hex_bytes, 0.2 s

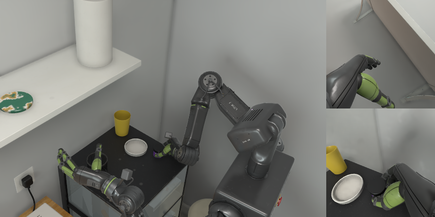R 84 1105 1136, -63 73 26, 38 0 92, 24, tips 15 19 125, 15 74 126, 7 43 74, -10 40 66, -21 39 59. L -184 825 829, -37 -17 91, 92 8 38, 96, tips 15 12 123, 21 -106 124, 4 -106 125, -13 -107 122, -28 -104 102. Camera 2011, 5 61 79, 100 -9 0

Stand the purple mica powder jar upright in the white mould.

800800800800800800E9D80B8A47DD8187537D08008007E68017FF7DA7FD8017E6800800800800800800000800800800800800800800800800800800800800800800
